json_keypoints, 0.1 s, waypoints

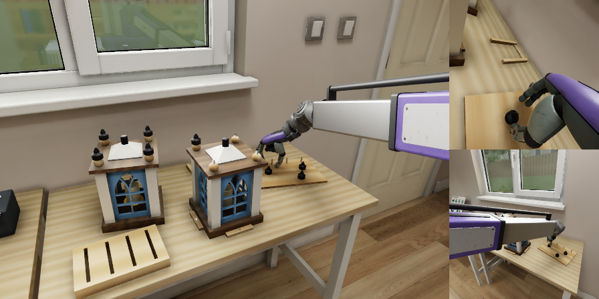R 850 -103 57, 0 0 -100, 84 55 1, 41, tips 15 20 122, 23 76 123, 6 76 122, -9 31 78, -19 32 71. Base. Camera 84 392 550, 82 -35 -44, -39 -92 1
{"arm": {"points": [849.0, -103.7, 177.1, 823.9, -120.1, 56.9, 875.2, -86.6, 57.2], "thumb": [14.5, 19.5, 121.9], "index": [23.4, 75.9, 122.7], "middle": [6.4, 75.8, 122.3], "ring": [-8.7, 31.4, 78.3], "little": [-18.5, 32.1, 70.5]}, "base": [0.0, 0.0, 0.000]}

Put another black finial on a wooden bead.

{"arm": {"points": [848.8, -103.7, 154.0, 826.9, -117.7, 33.9, 871.2, -89.4, 34.0], "thumb": [14.5, 24.5, 121.9], "index": [23.4, 71.9, 122.7], "middle": [6.4, 71.8, 122.3], "ring": [-8.7, 31.4, 77.5], "little": [-18.3, 32.5, 70.1]}, "base": [0.0, 0.1, 0.000]}
